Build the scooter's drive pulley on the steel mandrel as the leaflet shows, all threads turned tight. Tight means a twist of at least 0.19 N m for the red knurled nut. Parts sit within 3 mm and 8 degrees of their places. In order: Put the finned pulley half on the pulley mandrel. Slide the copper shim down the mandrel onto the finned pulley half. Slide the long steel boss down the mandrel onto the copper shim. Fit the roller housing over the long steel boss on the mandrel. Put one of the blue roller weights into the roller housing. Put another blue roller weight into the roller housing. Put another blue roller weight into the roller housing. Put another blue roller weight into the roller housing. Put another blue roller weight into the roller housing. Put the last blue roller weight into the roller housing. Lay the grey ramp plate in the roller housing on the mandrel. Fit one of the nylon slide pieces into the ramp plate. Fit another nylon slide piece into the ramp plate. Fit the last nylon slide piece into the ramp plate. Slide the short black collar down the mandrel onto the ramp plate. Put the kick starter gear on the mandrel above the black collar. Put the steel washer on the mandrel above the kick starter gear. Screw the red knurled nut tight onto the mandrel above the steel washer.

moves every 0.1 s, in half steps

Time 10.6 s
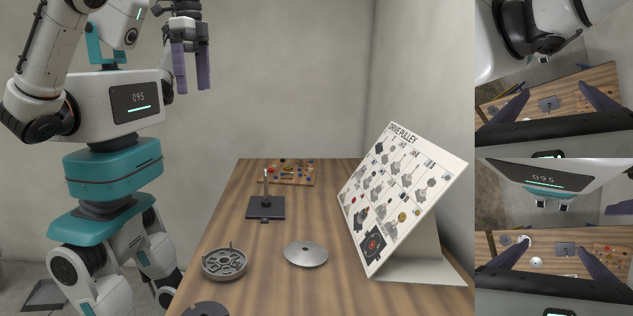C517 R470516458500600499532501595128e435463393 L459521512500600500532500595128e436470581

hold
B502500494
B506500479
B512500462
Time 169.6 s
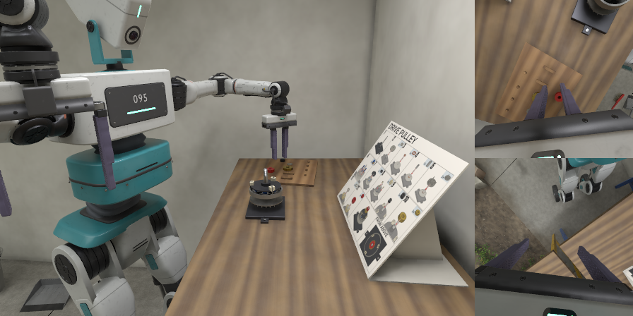C517 R431546355500600500582500558128e364506336 L536592538500600500407500464033e476521585

L521526603e472500515
L521526603e478502511
L521528603e486500506
L521528603e494500503
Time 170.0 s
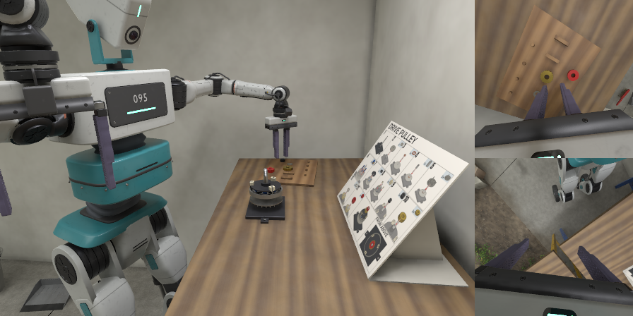C517 R431546355500600500581500558128e364505336 L542599564500600499407500464033e471521587

L517526597
L516522585
L513518566
L512510542
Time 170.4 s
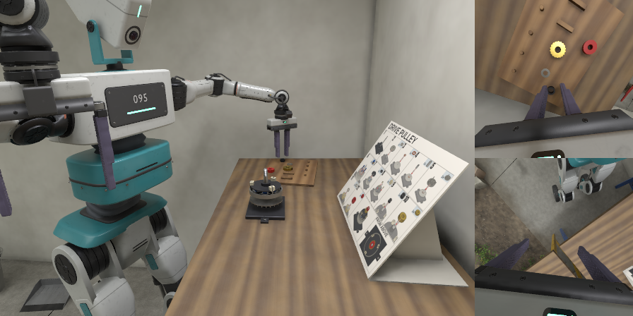C517 R431546355500600500582500558128e364506336 L545604581500600499407500464033e471521586

L506506523
L500502509
L499500502
hold
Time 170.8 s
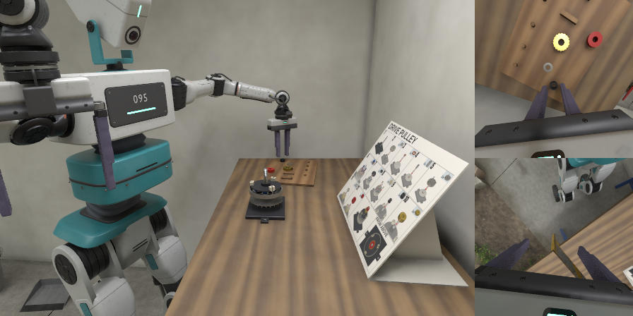C517 R431546355500600500582500558128e364506336 L546605586500600500407500464033e472521586

hold
L501512498
L501524498
L501526498
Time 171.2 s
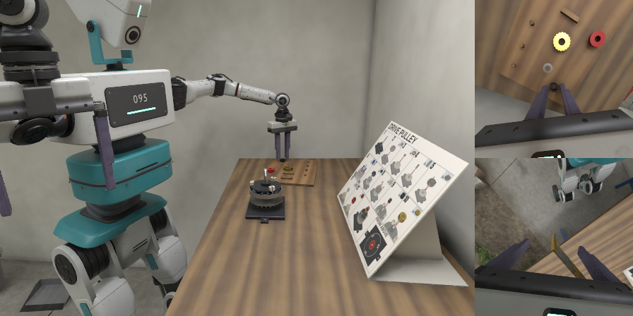C517 R431546355500600500582500558128e364506336 L546608586500600500407500464033e473521586

L500522500500500500478
L500514500
hold
hold
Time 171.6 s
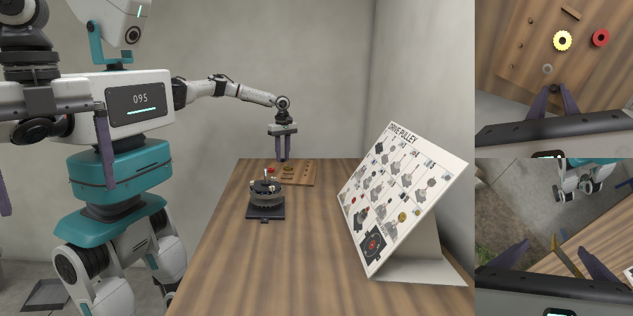C517 R431546355500600500581500558128e364506336 L546611586500600500407500464023e474521585

hold
hold
L500498500
L500488500
L499474493
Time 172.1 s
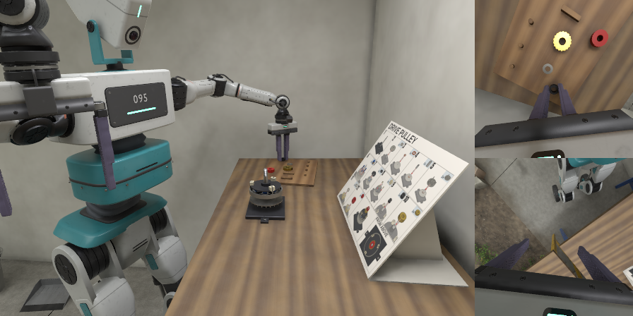C517 R431546355500600500582500558128e364506336 L546609585500600500407500464023e473521586

L491466466
L484464435
L478466412
L474468398
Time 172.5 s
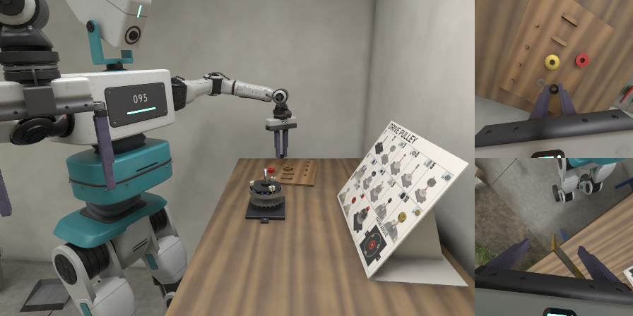C517 R431546355500600500582500558128e364506336 L542601570501600501407501464023e470520587

L471470395e501506503
L472470393
L473468391
L472470393
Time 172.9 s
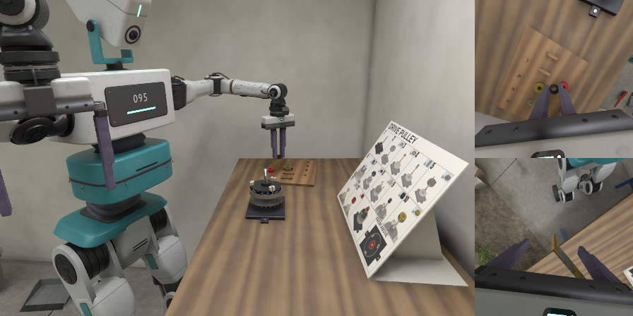C517 R431546355500600500582501558128e364505336 L536594546501600501407501464023e471521586

L471470395
L472470393
L475470392
L474470394
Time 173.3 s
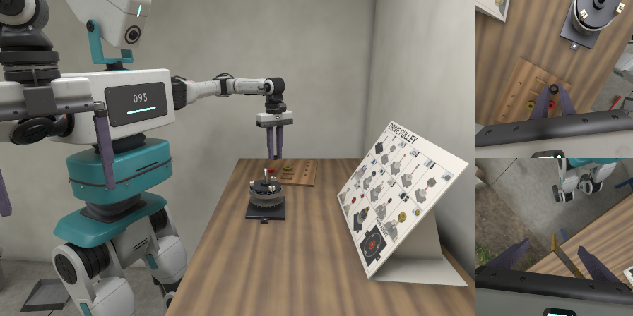C517 R431546355500600500582501558128e364505336 L530587523501600501407501464023e481522582

L472470393
L472468393
Re500500500 L474468394e570498440
L474470394e572494431
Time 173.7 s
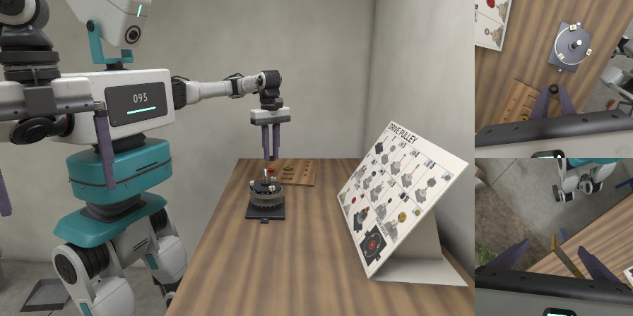C517 R431546355500600500582501558128e364505336 L525581502500600500407501464023e496523570

L472470393e566494422
L471470395e561492417
L476474404e552488417
L480482417
